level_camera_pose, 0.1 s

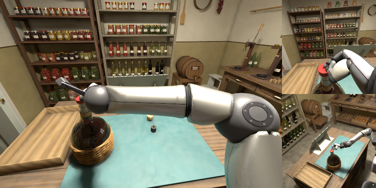R -223 221 389, -78 56 28, 23 -16 96, 0, tips 18 37 68, 15 40 104, 5 37 62, -9 34 56. Base. Camera 538, 0 48 88, 100 0 0
R444555347422556528523484596000t500500500i500500500m500500500r500500500 B500500500

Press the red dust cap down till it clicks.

R444557347423558527523485596000i499500500
